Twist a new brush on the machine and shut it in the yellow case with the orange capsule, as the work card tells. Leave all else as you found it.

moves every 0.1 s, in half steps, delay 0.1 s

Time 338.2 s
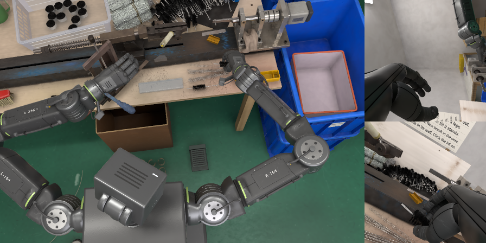C570 R531777404473594521496477597015t513524604i517552605m503551606r489552602l476548592e576732301 L451714370532539586415553508026t513480604i518442605m504441605r490441602l477439592e343722309

R589534480468490503500
R587534487480494502500
R577532494488496501500
R561526496
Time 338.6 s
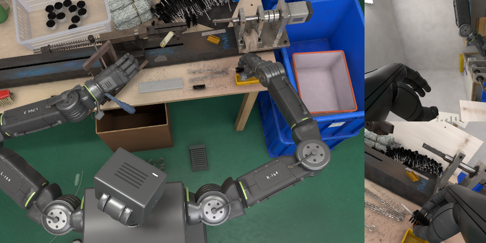C570 R546783401470595504492494599015t513524604i517552605m503551606r489552602l476548592e577734300 L451714370532539586415553508026t513480604i518442605m504441605r490441602l477439592e343722309

R536516496
hold
Rt498509498i501496499m501497499
hold
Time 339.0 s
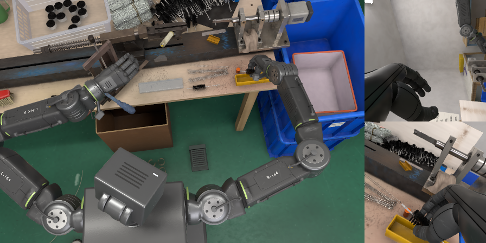C570 R553786402470595502491495599015t513524604i517552605m503551606r489552602l476548592e577735300 L451714370532539586415553508026t513480604i518442605m504441605r490441602l477439592e343722309

hold
hold
hold
R495500494
